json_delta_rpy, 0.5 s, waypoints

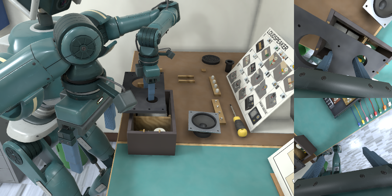R 382 -313 309, 0 0 -100, 0 -100 0, 110. L 320 120 145, 0 0 -100, 59 -80 0, 57. Base. Camera 606 -600 656, -31 76 -57, 93 38 0

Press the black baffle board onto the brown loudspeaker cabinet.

{"right": {"position": {"x": -0.3, "y": 0.4, "z": 0.3}}, "left": {"position": {"x": 0.8, "y": -13.6, "z": 1.0}, "rotation": {"roll": -0.3, "pitch": 0.0, "yaw": 0.0}, "grip": 0.43}, "base": {"forward": -0.1, "left": 0.0, "turn_left": 0.0}}
